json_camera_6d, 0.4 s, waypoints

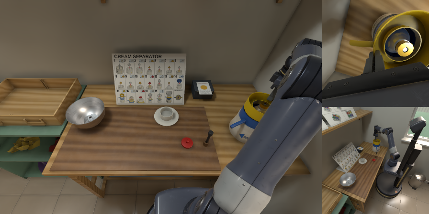R 501 -43 671, 0 67 74, -74 50 -45, 3. Base. Head 0 48. Camera 680, 0 -67 -74
{"arm": {"position": [0.501, -0.043, 0.671], "rotation": [0.674, 0.552, -0.491, -0.739, 0.500, -0.452], "gripper": 0.003}, "base": [0.000, 0.000, 0.000], "head": [0.003, 0.837]}

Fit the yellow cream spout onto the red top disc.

{"arm": {"position": [0.501, -0.039, 0.676], "rotation": [0.674, 0.552, -0.491, -0.739, 0.499, -0.453], "gripper": 0.000}, "base": [0.000, 0.000, 0.000], "head": [0.004, 0.837]}
